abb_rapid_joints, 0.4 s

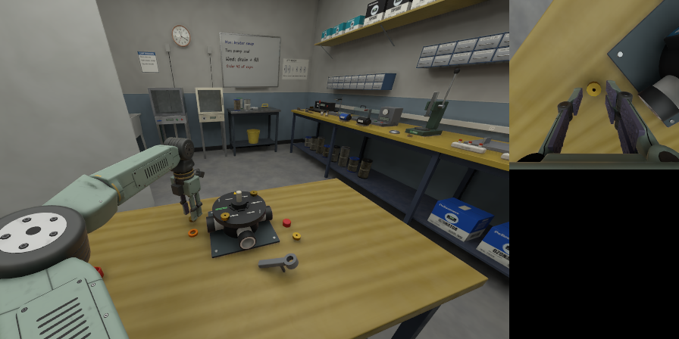R joints -30 113 95 73 67 92 12, 819 -79 44, 0 0 -100, -81 -58 0, 39. Torso joints 566. Base. Camera 237 -43 468, 80 -42 -43, -46 -89 0
MoveAbsJ [-30.4,112.9,94.7,73.1,66.8,92.2,12.1], vmax, fine, tool0;
g_MoveTo 39.0;
Set_torso [565.7];
Set_base [0.0,0.0,0.0];

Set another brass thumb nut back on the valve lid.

MoveAbsJ [-30.8,111.3,95.7,74.7,67.9,90.2,11.4], vmax, fine, tool0;
Set_base [0.0,0.2,0.0];
